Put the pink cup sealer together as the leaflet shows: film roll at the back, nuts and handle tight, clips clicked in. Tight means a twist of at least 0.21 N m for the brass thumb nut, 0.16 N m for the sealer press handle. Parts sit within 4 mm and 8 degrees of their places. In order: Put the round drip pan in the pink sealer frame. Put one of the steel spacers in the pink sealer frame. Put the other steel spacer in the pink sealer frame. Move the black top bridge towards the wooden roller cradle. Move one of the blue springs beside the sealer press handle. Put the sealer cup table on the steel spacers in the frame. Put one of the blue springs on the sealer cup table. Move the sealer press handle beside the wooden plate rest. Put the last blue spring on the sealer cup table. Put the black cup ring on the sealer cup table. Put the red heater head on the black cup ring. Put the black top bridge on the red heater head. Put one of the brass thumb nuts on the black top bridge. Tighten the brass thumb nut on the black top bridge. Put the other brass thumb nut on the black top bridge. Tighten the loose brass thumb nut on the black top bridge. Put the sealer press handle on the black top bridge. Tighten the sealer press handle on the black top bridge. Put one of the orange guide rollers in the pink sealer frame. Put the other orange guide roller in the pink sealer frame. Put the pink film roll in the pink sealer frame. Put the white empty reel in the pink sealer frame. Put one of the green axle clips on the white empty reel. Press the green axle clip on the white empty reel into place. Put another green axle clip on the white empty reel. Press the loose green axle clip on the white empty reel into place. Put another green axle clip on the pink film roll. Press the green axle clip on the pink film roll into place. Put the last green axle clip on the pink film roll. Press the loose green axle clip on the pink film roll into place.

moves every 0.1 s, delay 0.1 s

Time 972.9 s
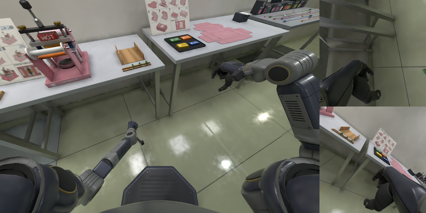C552 R567581349493597524475475593039t515510624i515583625m506544574r490540566l479539560e620584265 L438708352441576526460500408030t515484624i515422626m506456575r490460566l478461560e429631252 E500552

R500517499e500519501 L500518499e500520499
R500514500e501517502 L500515500e500520497
R499511500e501513502 L500511500e500518497
R499508499e500509501 L500508500e499511499
R499505499 L499505499e499505500
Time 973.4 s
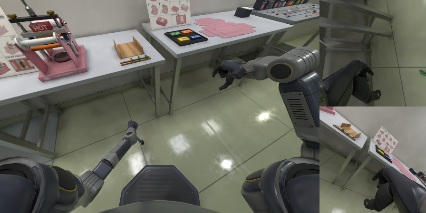C552 R567579349493597525475475593039t515510624i515583625m506544574r490540566l479539560e620583266 L438706352441576526460500408030t515484624i515422626m506456575r490460566l478461560e429631251 E500552

hold
hold
hold
R500501499 L500502500
R500505499e500506499 L500505500e500505501
R499510499e500511500 L500510500e500511500
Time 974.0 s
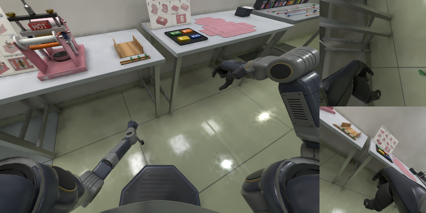C552 R567580349493597525475475593039t515510624i515583625m506544574r490540566l479539560e620584266 L438706352441576526460500408030t515484624i515422626m506456575r490460566l478461560e429632251 E500552

R499515499e500516501 L500515499e500517499
R499519499e500520500 L499520499e499519500
R500523499e499524499 L500524500e499520503
R500524499e499525498 L500525500e499520504
R499523499e499524499 L500523500e500520502
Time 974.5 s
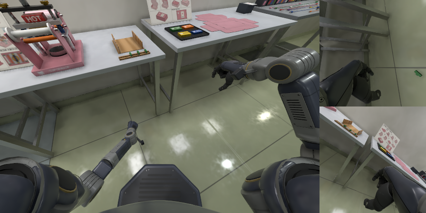C552 R567581349493597524475475593039t515510624i515583625m506544574r490540566l479539560e620585265 L438707352441576526460500408030t515484624i515422626m506456575r490460566l478461560e429632252 E500552

R499521499e500522499 L500521500e500520501
R500520500e500521500 L500521499e500520500
R500519500e500520500 L499519499e500520499
R499519499e500520500 L500519500e500520500
R499519499e500520500 L500519500e499520500
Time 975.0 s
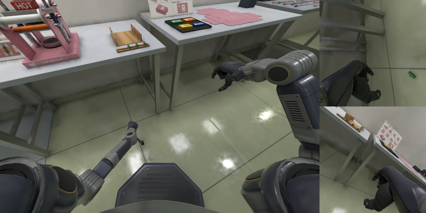C552 R567581349493597525475475593039t515510624i515583625m506544574r490540566l479539560e620586265 L438708352441576526460500408030t515484624i515422626m506456575r490460566l478461560e429632252 E500552

R500519499e500521500 L500520500e499520500
R500520499e500521500 L500520500e500520500
R499519499e500520500 L500519499e500520500
R499519500e500520500 L500519499e499520500
R500519500e500520500 L500519500e499520500
